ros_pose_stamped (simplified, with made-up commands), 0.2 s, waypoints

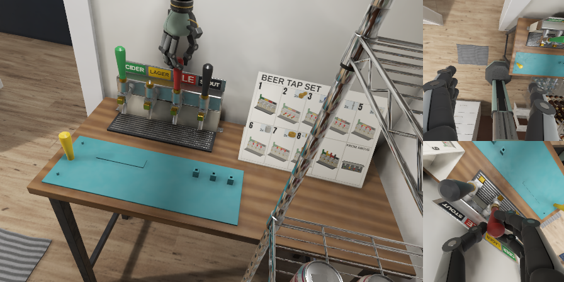R 651 -368 285, 0 -1 -100, -75 66 0, 26, tips 0 -19 144, 23 10 144, 0 25 147, -23 12 144. L 536 144 543, 0 0 -100, 0 -100 0, 126, tips 0 76 145, 23 -74 147, 0 -74 147, -23 -74 147. Base. Camera -111 -552 671, 75 5 -66, 17 -98 12
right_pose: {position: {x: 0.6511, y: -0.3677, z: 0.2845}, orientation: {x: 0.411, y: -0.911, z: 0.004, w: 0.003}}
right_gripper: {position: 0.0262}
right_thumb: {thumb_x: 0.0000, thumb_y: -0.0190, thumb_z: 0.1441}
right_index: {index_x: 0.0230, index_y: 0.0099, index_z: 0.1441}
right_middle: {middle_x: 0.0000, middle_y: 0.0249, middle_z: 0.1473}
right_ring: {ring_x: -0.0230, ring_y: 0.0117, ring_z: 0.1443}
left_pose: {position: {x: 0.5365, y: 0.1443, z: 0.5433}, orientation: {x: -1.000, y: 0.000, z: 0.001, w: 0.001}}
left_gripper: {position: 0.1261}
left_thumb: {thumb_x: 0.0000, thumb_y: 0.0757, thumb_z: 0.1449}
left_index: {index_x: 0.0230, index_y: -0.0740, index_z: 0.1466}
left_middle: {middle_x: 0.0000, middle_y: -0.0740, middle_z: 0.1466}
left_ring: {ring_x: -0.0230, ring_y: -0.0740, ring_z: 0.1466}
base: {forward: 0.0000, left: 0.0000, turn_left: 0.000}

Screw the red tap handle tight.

right_pose: {position: {x: 0.6504, y: -0.3690, z: 0.2843}, orientation: {x: 0.191, y: -0.982, z: 0.005, w: 0.003}}
right_gripper: {position: 0.0113}
right_thumb: {thumb_x: 0.0000, thumb_y: -0.0102, thumb_z: 0.1415}
right_index: {index_x: 0.0230, index_y: 0.0111, index_z: 0.1445}
right_middle: {middle_x: 0.0000, middle_y: 0.0089, middle_z: 0.1438}
right_ring: {ring_x: -0.0230, ring_y: 0.0135, ring_z: 0.1452}
left_pose: {position: {x: 0.5367, y: 0.1444, z: 0.5430}, orientation: {x: -1.000, y: 0.000, z: 0.002, w: 0.001}}
base: {forward: 0.0001, left: 0.0000, turn_left: 0.000}
